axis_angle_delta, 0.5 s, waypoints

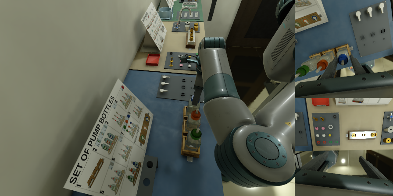R 440 -381 277, 0 0 -100, 0 -100 0, 128. L 412 280 144, 0 0 -100, 1 -100 0, 52. Base. Camera 441 742 662, 28 -58 -77, -93 -36 -7

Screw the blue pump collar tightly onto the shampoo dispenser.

right position: 0.0 0.0 0.0; rotation: -0.23 -0.97 0.04 0.1
left position: 0.0 0.2 0.0; rotation: 0.00 0.00 1.00 65.7
base: 0.0 0.0 0.0
